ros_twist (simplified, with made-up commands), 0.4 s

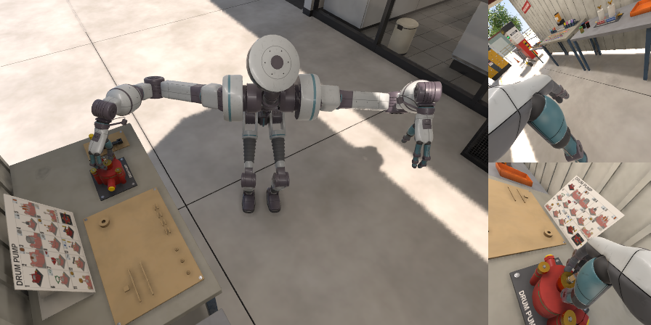R 406 -795 112, 4 -1 -100, 91 -41 4, 34, tips 21 31 153, 34 86 155, 9 85 154. L 508 568 259, 0 0 -100, -100 0 0, 119, tips 21 14 152, 30 -130 154, 6 -130 154. Base. Camera 1401 -153 1230, -66 1 -75, 2 100 0

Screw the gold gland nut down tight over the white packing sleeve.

right_twist: {linear: {x: 0.000, y: 0.000, z: 0.000}, angular: {x: 0.01, y: 0.00, z: -0.48}}
right_gripper: {position: 0.019}
right_thumb: {thumb_x: 0.003, thumb_y: 0.000, thumb_z: 0.000}
right_index: {index_x: 0.000, index_y: 0.000, index_z: 0.000}
right_middle: {middle_x: 0.000, middle_y: 0.000, middle_z: 0.000}
left_twist: {linear: {x: 0.000, y: 0.000, z: 0.000}, angular: {x: 0.00, y: 0.00, z: 0.00}}
left_gripper: {position: 0.119}
left_thumb: {thumb_x: 0.000, thumb_y: 0.000, thumb_z: 0.000}
left_index: {index_x: 0.000, index_y: 0.000, index_z: 0.000}
left_middle: {middle_x: 0.000, middle_y: 0.000, middle_z: 0.000}
cmd_vel: {linear: {x: 0.000, y: 0.000}, angular: {z: 0.000}}
